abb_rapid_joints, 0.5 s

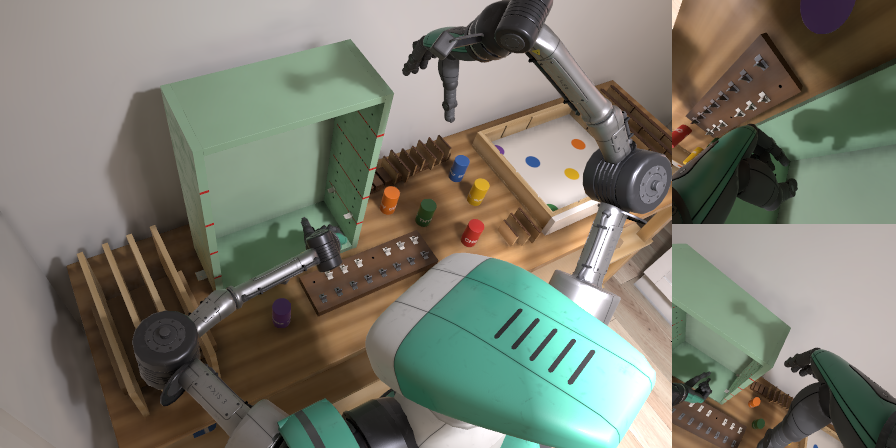R joints 157 37 -91 77 -77 103 -138, 467 -169 557, 0 0 -100, 100 0 0, 96, tips 15 -12 123, 21 106 124, 4 106 125, -13 107 122, -28 104 102. L joints 98 29 -96 109 49 -59 -77, 567 -32 120, 95 -11 -29, 31 43 85, 10, tips 15 -30 124, 15 -65 126, 6 -44 74, -10 -40 66, -22 -39 60. Torso joints 193. Base. Camera -32 327 1126, 47 -34 -81, -46 -88 10
T_ROB_R: MoveAbsJ [156.6,36.9,-91.0,77.1,-77.5,103.2,-138.5], vmax, fine, tool0;
T_ROB_R: g_MoveTo 96.0;
T_ROB_R: Set_thumb [14.9,-12.0,123.1];
T_ROB_R: Set_index [21.1,105.6,124.2];
T_ROB_R: Set_middle [3.9,106.3,125.3];
T_ROB_R: Set_ring [-12.6,106.7,121.6];
T_ROB_R: Set_little [-28.2,104.3,102.2];
T_ROB_L: MoveAbsJ [98.4,29.1,-96.2,109.4,49.4,-59.2,-77.2], vmax, fine, tool0;
T_ROB_L: g_MoveTo 9.6;
T_ROB_L: Set_thumb [15.1,-29.7,124.1];
T_ROB_L: Set_index [15.4,-64.7,125.8];
T_ROB_L: Set_middle [6.1,-43.9,74.3];
T_ROB_L: Set_ring [-10.2,-40.0,66.2];
T_ROB_L: Set_little [-21.6,-39.2,59.7];
Set_torso [192.7];
Set_base [0.0,0.0,0.0];

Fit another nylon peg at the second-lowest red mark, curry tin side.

T_ROB_R: MoveAbsJ [156.4,37.1,-91.1,77.3,-77.5,103.1,-138.4], vmax, fine, tool0;
T_ROB_L: MoveAbsJ [96.7,27.4,-90.5,105.9,61.8,-62.3,-66.4], vmax, fine, tool0;
T_ROB_L: g_MoveTo 9.5;
T_ROB_L: Set_thumb [15.0,-29.8,124.1];
T_ROB_L: Set_index [15.3,-64.5,125.7];
T_ROB_L: Set_middle [6.0,-44.0,74.5];
T_ROB_L: Set_little [-21.3,-39.2,59.8];
Set_torso [193.7];
Set_base [0.1,0.0,0.0];
